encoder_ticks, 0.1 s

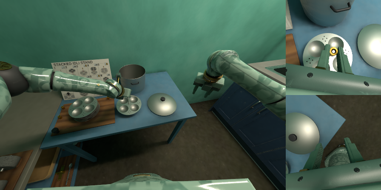R joints 64 54 -52 105 112 -130 -62, 486 -333 243, 14 -11 -98, -51 -86 2, 50. L joints 98 26 -121 98 55 -51 -83, 578 89 165, 61 -20 -77, -31 -95 0, 17. Torso joints 388. Base. Head -2 47. Camera 129 -3 625, 68 -2 -73, -3 -100 0
2772,2661,1454,3240,3324,566,1340,50,3159,2349,673,3158,2671,1465,1098,17,388,0,0,2048,2026,2583

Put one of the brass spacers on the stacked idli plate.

2772,2661,1453,3240,3324,566,1340,50,3151,2348,673,3154,2663,1467,1100,0,388,0,0,2048,2026,2583
